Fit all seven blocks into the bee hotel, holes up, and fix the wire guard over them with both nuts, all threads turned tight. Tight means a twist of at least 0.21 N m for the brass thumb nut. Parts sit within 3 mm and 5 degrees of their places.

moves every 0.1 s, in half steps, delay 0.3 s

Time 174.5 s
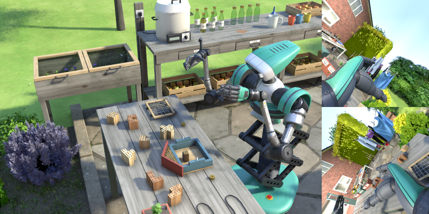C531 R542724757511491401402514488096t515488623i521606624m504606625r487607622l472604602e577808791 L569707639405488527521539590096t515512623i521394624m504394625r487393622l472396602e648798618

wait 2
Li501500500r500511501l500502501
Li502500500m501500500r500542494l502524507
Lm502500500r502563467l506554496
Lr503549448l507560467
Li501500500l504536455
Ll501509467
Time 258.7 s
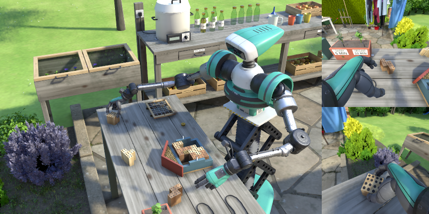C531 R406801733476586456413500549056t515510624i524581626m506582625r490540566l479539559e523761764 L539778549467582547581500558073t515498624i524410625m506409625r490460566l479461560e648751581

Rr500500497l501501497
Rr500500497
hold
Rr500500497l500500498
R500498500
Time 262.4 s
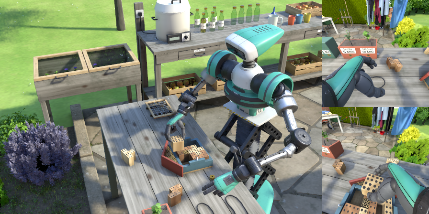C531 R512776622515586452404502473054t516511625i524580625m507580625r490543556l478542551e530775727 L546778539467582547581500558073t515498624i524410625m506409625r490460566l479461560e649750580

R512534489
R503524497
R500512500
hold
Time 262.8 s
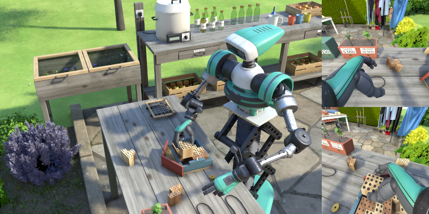C531 R519781614517587453405502468054t516511625i524580625m507580625r490543556l478542551e533776722 L546778539466582547581500558073t515498624i524410625m506409625r490460566l479461560e649750580

hold
hold
R499502501
R499504501503500500500
R500504500
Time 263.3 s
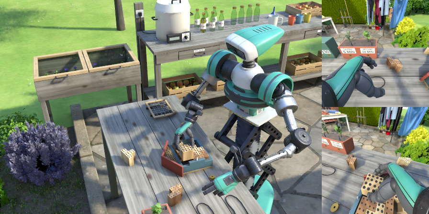C531 R519782614518586453405502468054t516511625i524580625m507580625r490543556l478542551e533777722 L546778539466582547581500558073t515498624i524410625m506409625r490460566l479461560e649750580

R500504500
R500508500
R501512501
R501514501
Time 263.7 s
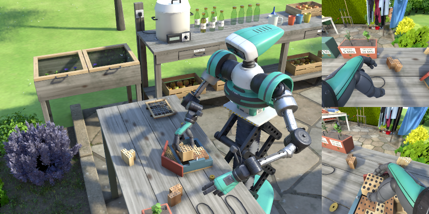C531 R519783614518587454405503468054t516511625i524580625m507580625r490543556l478542551e533777722 L546778539466582547581500558073t515498624i524410625m506409625r490460566l479461560e649750581

R500514503
hold
hold
R500498500
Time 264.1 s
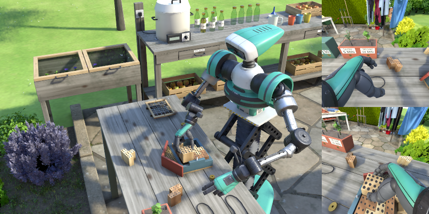C531 R519786614518587454405503468054t516511625i524580625m507580625r490543556l478542551e534778723 L546778539466582547581500558073t515498624i524410625m506409625r490460566l479461560e649750580

hold
R500500500
R501504501501500501500
R501508501
R501512501
R500512500
R500514500
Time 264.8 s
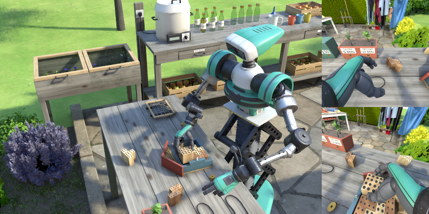C531 R519787615517587455405502468054t516511625i524580625m507580625r490543556l478542551e534778723 L546778539466582547581500558073t515498624i524410625m506409625r490460566l479461560e649750580

R500516500
R500524500
R500530500
R500522500
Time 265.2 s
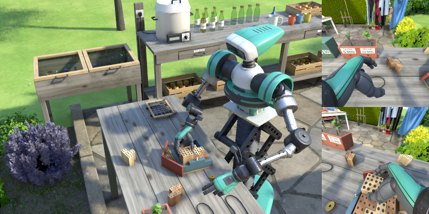C531 R519790614517587455405502468054t516511625i524580625m507580625r490543556l478542551e535779724 L546778539466582547581500558073t515498624i524410625m506409625r490460566l479461560e649750580

R500510500
hold
hold
hold
